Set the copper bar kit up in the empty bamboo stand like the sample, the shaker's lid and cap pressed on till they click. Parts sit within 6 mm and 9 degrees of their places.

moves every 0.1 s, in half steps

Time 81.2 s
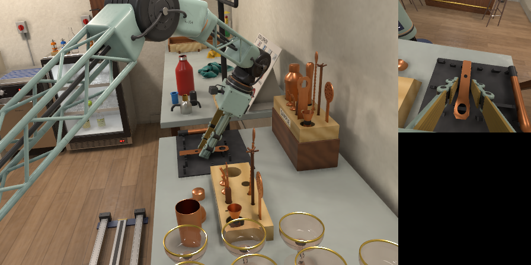C525 R493643524450586496491500600044e469519444

hold
hold
R500500500500500500470
hold
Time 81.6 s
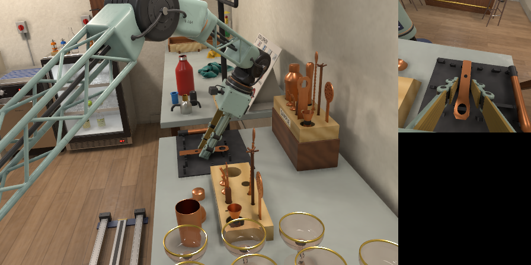C525 R493644524450586496491499600043e469519444

hold
hold
hold
hold
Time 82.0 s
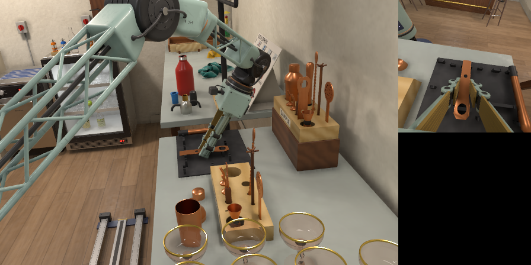C525 R493644524450586496491499600029e469519444

R500496500
R500484500
R500468500
R498444493497506501500
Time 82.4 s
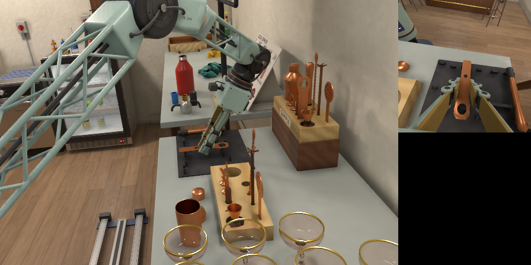C525 R493639523450586496492500600028e468517444

R497426482492514504500
R496418456483536507500
R496422435475556513500
R497426419470566520500
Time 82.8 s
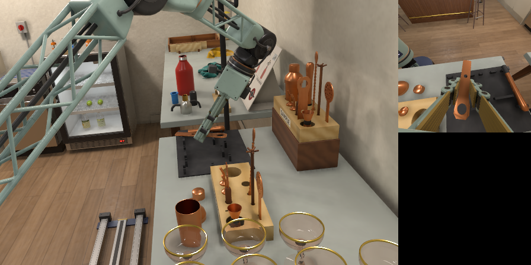C525 R492622513445584502523513596028e467504434

R503430417466570525500
R506436413465572530500
R510440413463574534500
R512444413465574537500
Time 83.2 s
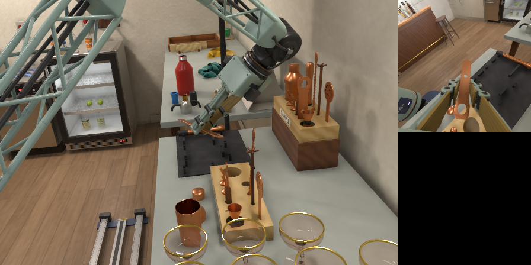C525 R493609495433573517564544564029e470491415

R512444413464572539500
R512448413464572539500
R514452414464572539500
R518456413465572541500
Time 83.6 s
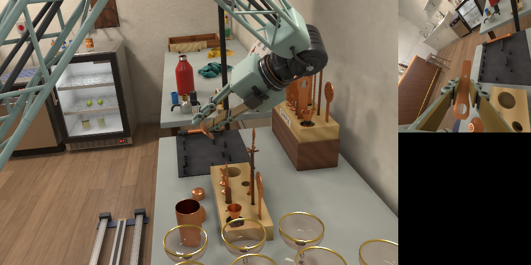C525 R496598476430560540568573509029e473480395

R523462413466570544500
R527468412468570546500
R532474411469570549500
R532482410468568551500
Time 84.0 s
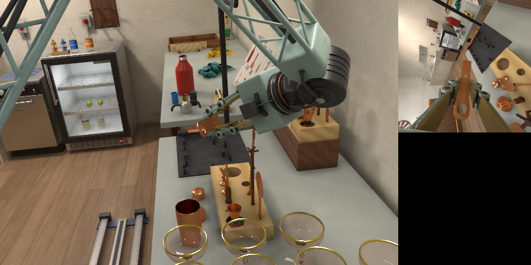C525 R502591457440548564529588462029e472471373

R533492414470568551500
R528500417470568553500
R522508417470566558500
R509520421472566560500
